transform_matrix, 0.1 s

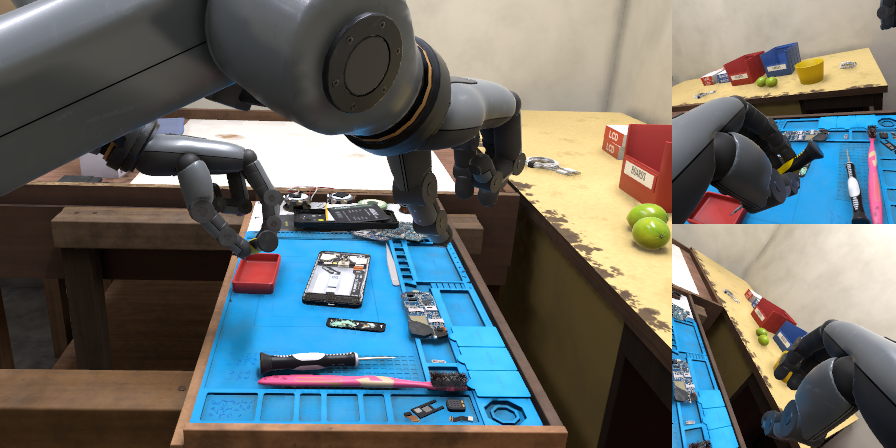R 717 -380 201, 40 18 -90, 81 39 44, 34, tips 17 21 124, 26 72 124, 6 71 124, -13 41 66. L 614 -184 111, 30 -38 -87, -95 -17 -25, 10, tips 17 -36 122, 25 -62 124, 6 -62 124, -14 -42 56. Camera 451 -746 353, 39 85 -36, 91 -40 3
right matrix: -0.426 0.812 0.399 0.717 0.905 0.385 0.182 -0.380 -0.006 0.438 -0.899 0.201; gripper: 0.034; thumb: 0.017 0.021 0.124; index: 0.026 0.072 0.124; middle: 0.006 0.071 0.124; ring: -0.013 0.041 0.066
left matrix: 0.054 -0.952 0.301 0.614 -0.908 -0.172 -0.382 -0.184 0.415 -0.253 -0.874 0.111; gripper: 0.010; thumb: 0.017 -0.036 0.122; index: 0.025 -0.062 0.124; middle: 0.006 -0.062 0.124; ring: -0.014 -0.042 0.056

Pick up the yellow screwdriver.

right matrix: -0.422 0.824 0.379 0.712 0.906 0.387 0.169 -0.365 -0.007 0.414 -0.910 0.202; gripper: 0.031; thumb: 0.017 0.025 0.123; index: 0.026 0.070 0.124; middle: 0.006 0.069 0.124; ring: -0.013 0.041 0.065
left matrix: 0.105 -0.917 0.384 0.616 -0.843 -0.287 -0.456 -0.180 0.528 -0.276 -0.803 0.119; gripper: 0.000; thumb: 0.018 -0.046 0.119; index: 0.024 -0.056 0.122; middle: 0.006 -0.057 0.122; ring: -0.013 -0.042 0.057
